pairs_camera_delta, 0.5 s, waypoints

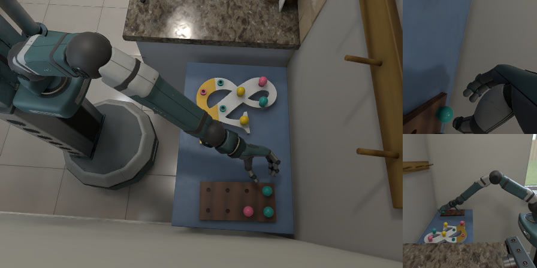R 199 132 820, 34 88 33, 91 -40 13, 39, tips 15 20 124, 24 74 125, 7 74 126. Base. Camera 895, 0 -32 -95

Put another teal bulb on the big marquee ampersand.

position x=+10 y=+37 z=+20 rotation rx=-0.1 ry=+0.5 rz=+1.2 grip=+1 thumb thumb_x=+0 thumb_y=+0 thumb_z=+0 index index_x=+0 index_y=+0 index_z=+1 middle middle_x=+0 middle_y=+0 middle_z=+0 | base forward=+0 left=+0 turn_left=+0.0
